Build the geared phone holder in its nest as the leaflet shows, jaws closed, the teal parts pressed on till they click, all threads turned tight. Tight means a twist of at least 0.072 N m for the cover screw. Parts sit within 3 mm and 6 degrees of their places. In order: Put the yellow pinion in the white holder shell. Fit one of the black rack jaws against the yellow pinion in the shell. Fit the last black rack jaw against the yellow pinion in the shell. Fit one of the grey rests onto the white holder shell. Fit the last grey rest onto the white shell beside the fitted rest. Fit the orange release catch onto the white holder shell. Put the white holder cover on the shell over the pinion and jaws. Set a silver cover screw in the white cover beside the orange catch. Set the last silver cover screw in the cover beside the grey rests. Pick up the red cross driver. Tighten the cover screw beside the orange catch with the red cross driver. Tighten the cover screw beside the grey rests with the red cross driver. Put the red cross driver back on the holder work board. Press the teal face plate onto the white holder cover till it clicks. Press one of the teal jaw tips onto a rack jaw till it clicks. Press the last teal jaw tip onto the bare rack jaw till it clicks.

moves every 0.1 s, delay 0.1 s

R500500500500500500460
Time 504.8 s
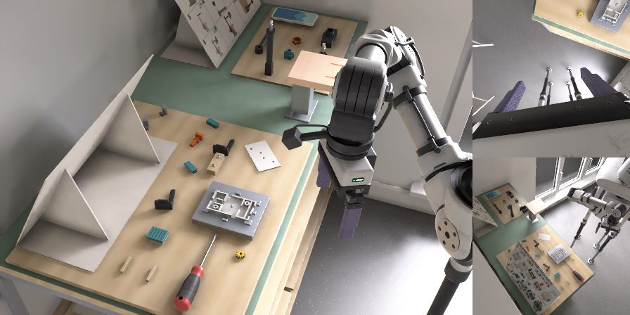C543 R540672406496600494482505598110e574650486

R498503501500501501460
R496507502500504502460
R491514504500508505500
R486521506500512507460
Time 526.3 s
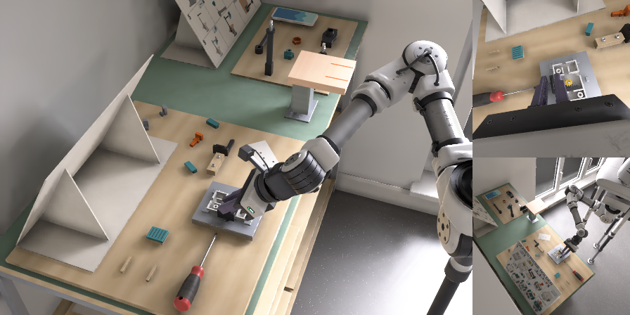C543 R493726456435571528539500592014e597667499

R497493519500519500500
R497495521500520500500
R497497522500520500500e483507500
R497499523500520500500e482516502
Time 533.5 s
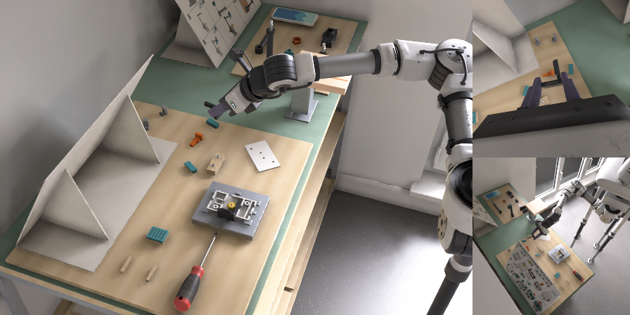C543 R489710520438571533547501588039e616668499

R501488502500480500500
R501488502500481500500
R501491501500485500500
R500494500501489500500
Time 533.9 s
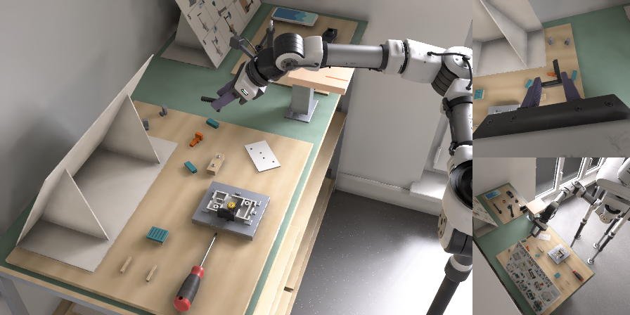C543 R489705520432571517525501597039e618672500

hold
R500499500500498500500
hold
hold
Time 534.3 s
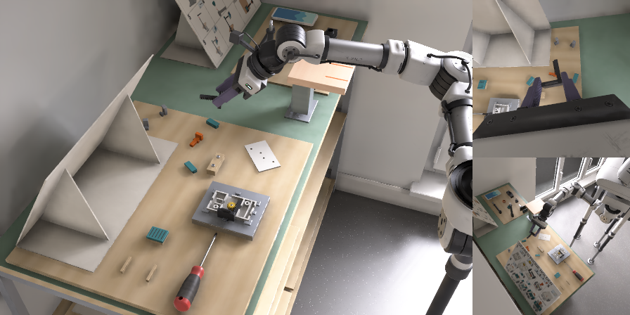C543 R489704520431571510515500599039e618675500

hold
B500498497
B499492488
B497484474
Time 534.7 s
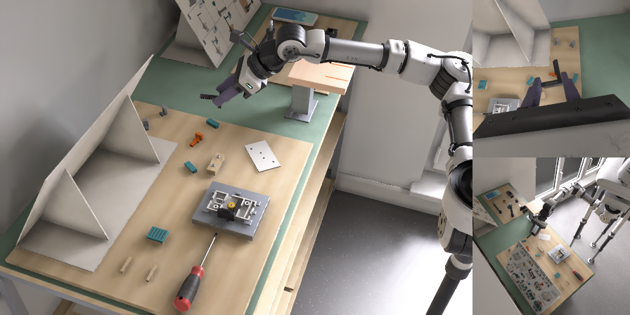C543 R490704523431571511516500599039e619675502

B494475459
B492468448
B491463440
B491461436
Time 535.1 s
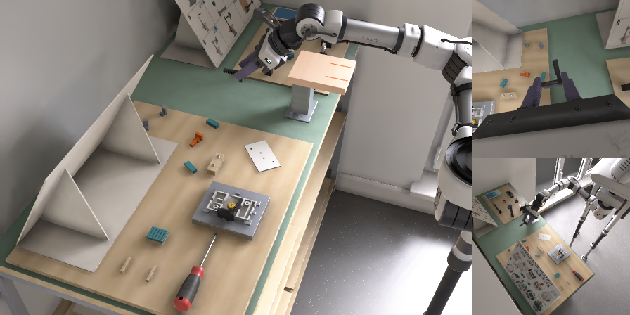C543 R509704557433571520529501596039e634675519

B491460434
B491462437
B492465443
B493471453
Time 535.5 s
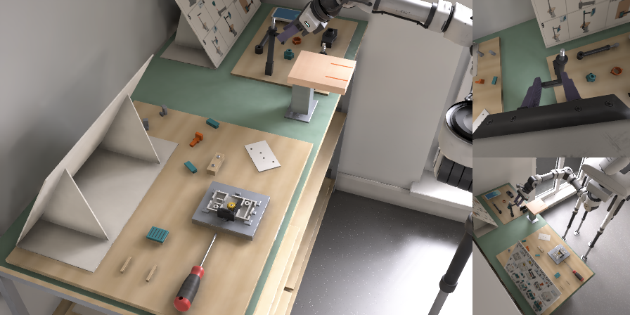C543 R538704596435571528542502591039e655676539

R506500508502504499500 B495478464
B497487478
R500499499500500500500 B500500500
hold
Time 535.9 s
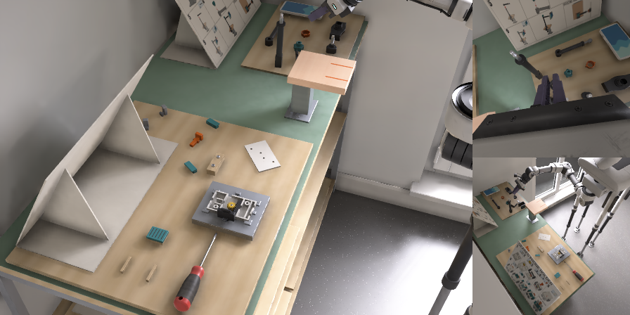C543 R555704612439571535551502586000e666676545

hold
hold
hold
hold
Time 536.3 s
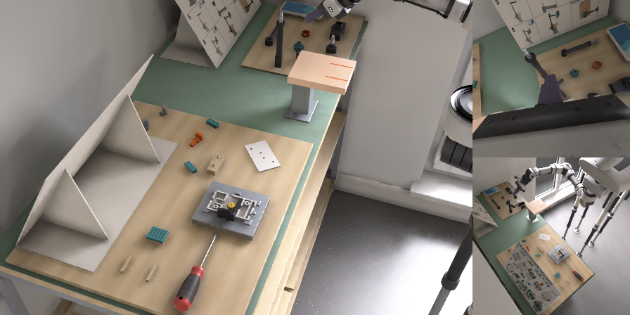C543 R552704610438571534550502587000e664676544

hold
hold
hold
hold
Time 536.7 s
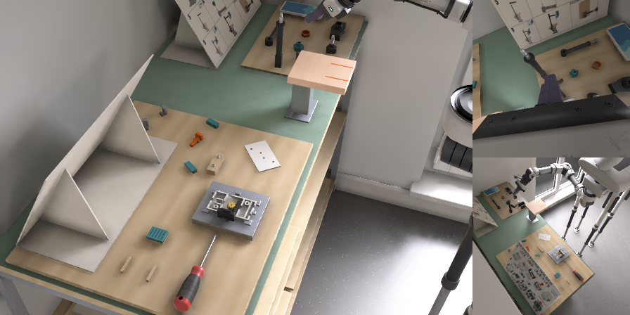C543 R552704610438571534549502587000e664676544

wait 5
R499500500500500500518
R494497497500502500500
R489495494501504500540
R483492492501505500540
